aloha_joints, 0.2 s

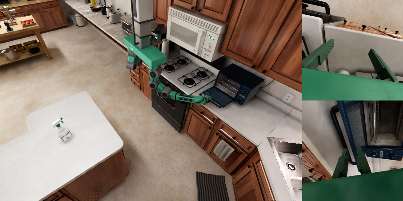R joints 60 -3 52 53 81 -87 49, 469 -670 77, 88 5 -47, 47 4 88, 24. L joints 32 -32 96 54 106 164 74, 360 462 112, 0 0 -100, 0 100 0, 104. Torso joints 395. Base. Camera -794 -1382 1394, 38 58 -72, 84 -54 0
[0.561, -0.566, 1.680, 0.950, 1.849, 2.858, 1.287, 1.00, 1.049, -0.053, 0.914, 0.929, 1.413, -1.526, 0.861, 0.23, 0.395, 0.000, 0.000, 0.000]

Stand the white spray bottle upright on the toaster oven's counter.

[0.562, -0.565, 1.681, 0.948, 1.846, 2.860, 1.285, 1.00, 1.061, -0.189, 1.020, 1.078, 1.424, -1.664, 0.901, 0.61, 0.395, 0.000, 0.000, 0.000]
